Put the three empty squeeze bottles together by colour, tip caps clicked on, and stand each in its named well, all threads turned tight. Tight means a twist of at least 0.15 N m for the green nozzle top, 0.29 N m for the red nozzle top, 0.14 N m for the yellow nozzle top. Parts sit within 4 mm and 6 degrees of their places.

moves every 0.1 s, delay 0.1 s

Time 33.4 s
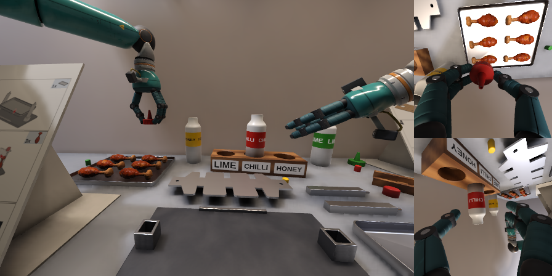C511 R558514340433550555435498424082t500450645i512549647m488549647e604493232 L455509366500600500401500517033t500525645i512474646m488475646e399449314 E537511

R482510526504499502500 L562482495500495500500
R488507517502500501500 L563483496500496499500e547488519
R492505511501500501500 L564485498500496499500e551487516
R497502506 L563486500500495500500e554489513
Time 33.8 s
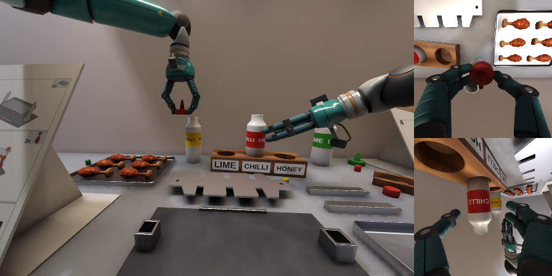C511 R551518350431545556437500422082t500450645i512549647m488549647e593497243 L482501365500600500401500510033t500525645i512474646m488475646e417445323 E537511

R498500503 L564489501500496500500
L565491503500497499500
R500502500500500500500 L564496504500497500500
L562498504500497500500
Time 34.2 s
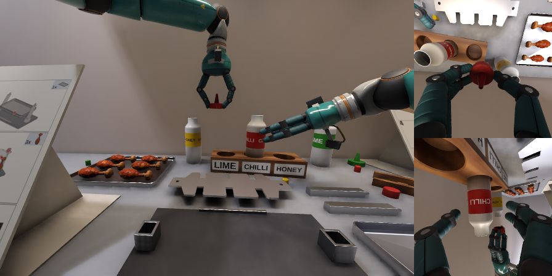C511 R550519351430545556437499422082t500450645i512549647m488549647e591497244 L510497366500600500400500504033t500525645i512474646m488475646e443442328 E537511

L558501502500497500500
L547503501
L535504501501499499500
L523503501501499499500
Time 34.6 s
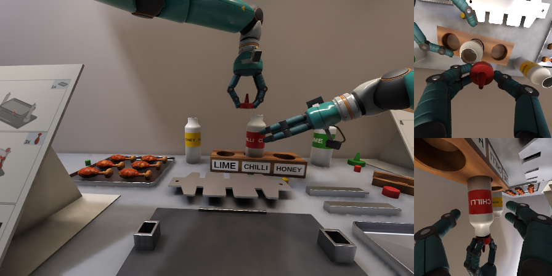C511 R550519351430544556437500422082t500450645i512549647m488549647e590497244 L533497367499600499400499501033t500525645i512474646m488475646e470445326 E537511

L515503500
L508502500
L504501500
hold
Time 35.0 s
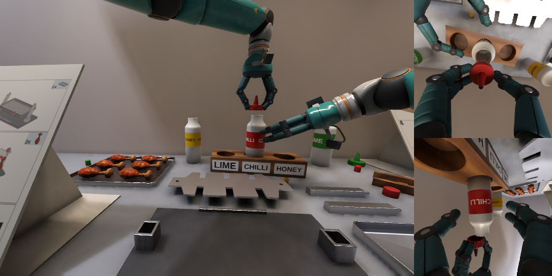C511 R550519351430544556437500422082t500450645i512549647m488549647e591497244 L539498367500600500400500500033t500525645i512474646m488475646e478448324 E537511

hold
hold
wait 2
R498503504t500506500i500496500m500496500 L499501495
R494507509 L499503490
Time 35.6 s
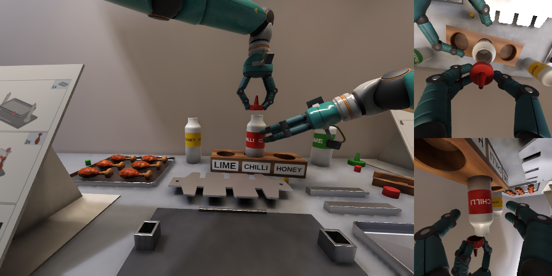C511 R550519351430544556437500422082t500450645i512549647m488549647e591497244 L539498367500600500400500500033t500525645i512474646m488475646e479448324 E537511

R488510512i500496500m500496500 L498506487
R484512514i500495500m500495500 L498509487
R485511512t500501500i500495500 L499509492
R489507509t500501500i500495500m500495500 L499509497
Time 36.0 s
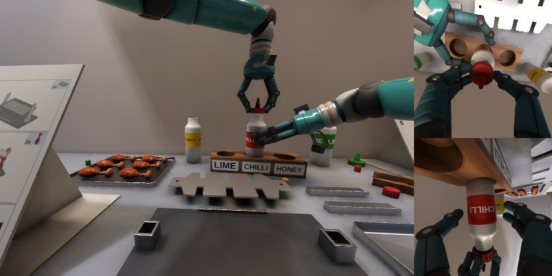C511 R545523357430544556437500422071t500455645i512544647m488544647e584497249 L538501361500600500400500500033t500525645i512474646m488475646e474447325 E537511

R495503505t500504500i500495500m500495500 L500506500
R497501503t500505500i500495500m500495500 L500504500
Rt500505500i500495500m500495500
Rt500505500i500495500m500495500
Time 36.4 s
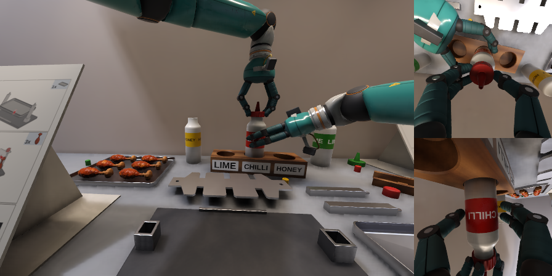C511 R543525359430545556437500422062t500459645i512538647m488538647e580497251 L538504361500600500400500500033t500525645i512474646m488475646e473447326 E537511

Rt500505500i500495500m500495500
Rt500505500i500495500m500495500
Rt500499500i500495500m500495500
Rt500505499i500496499m500496499
Rt500516497i500490498m500489498
